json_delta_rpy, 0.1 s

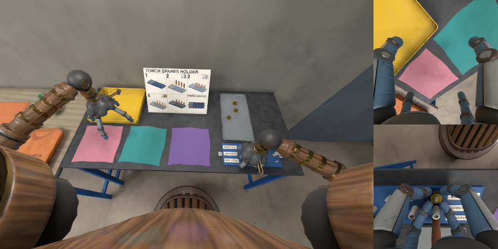R 362 -329 30, 0 0 -100, 71 71 0, 35, tips 0 -27 179, 28 0 179, 0 28 179, -25 0 178. L 528 442 168, 0 0 -100, 0 -100 0, 195, tips 0 110 179, 110 0 179, 0 -110 179, -110 0 179. Base. Camera 102 3 847, 51 2 -86, 3 -100 0

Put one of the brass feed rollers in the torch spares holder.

{"right": {"position": {"x": 0.0, "y": 0.0, "z": 8.0}, "grip": 0.22, "thumb": {"thumb_x": 0.0, "thumb_y": -1.7, "thumb_z": 0.0}, "index": {"index_x": 2.0, "index_y": 0.0, "index_z": 0.0}, "ring": {"ring_x": -1.0, "ring_y": 0.0, "ring_z": 0.0}}}
